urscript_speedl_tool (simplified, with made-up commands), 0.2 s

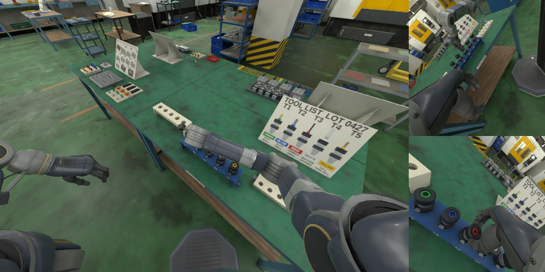R 28 566 399, 0 100 0, 59 1 81, 34, tips 15 22 125, 24 71 126, 6 71 125, -10 43 56, -22 42 51. L -398 487 195, 0 100 0, -94 0 -34, 40, tips 15 -19 124, 24 -74 125, 7 -74 125, -10 -40 66, -21 -39 60. Base. Camera 711, 0 77 64, 100 0 0

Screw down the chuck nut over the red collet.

right: speedl(in_tool([-0.002, 0.001, 0.000, 0.00, 0.00, 0.00]), a=5)
right: rq_move(206)
right: set_thumb([0.000, 0.000, 0.000])
right: set_index([0.000, 0.000, 0.000])
right: set_middle([0.000, 0.000, 0.000])
right: set_ring([0.000, 0.000, 0.000])
right: set_little([0.000, 0.000, 0.000])
left: speedl(in_tool([0.000, -0.002, -0.001, 0.00, 0.00, 0.00]), a=5)
left: rq_move(148)
left: set_thumb([0.000, 0.000, 0.000])
left: set_index([0.000, 0.000, 0.000])
left: set_middle([0.000, 0.000, 0.000])
left: set_ring([0.000, 0.000, 0.000])
left: set_little([0.000, 0.000, 0.000])
set_base([0.000, 0.000, 0.00])
